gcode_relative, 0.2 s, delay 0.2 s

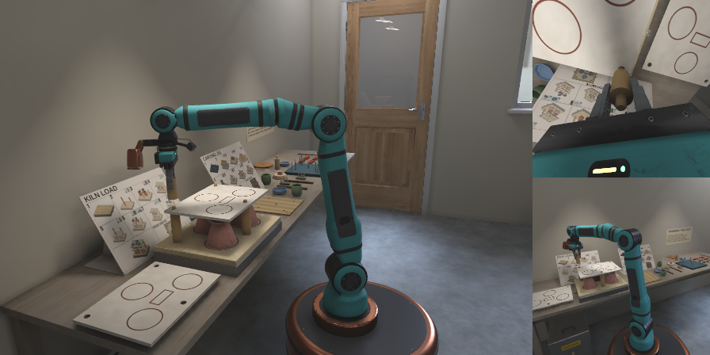R 692 59 278, 0 0 -100, -10 100 0, 33. Base. Camera 354 1319 648, 0 -96 -27, -100 0 -3

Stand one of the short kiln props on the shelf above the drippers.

G91 G1 X-0.5 Y0.6 Z-0.7 A0.0 B0.0 C0.0 S0.3
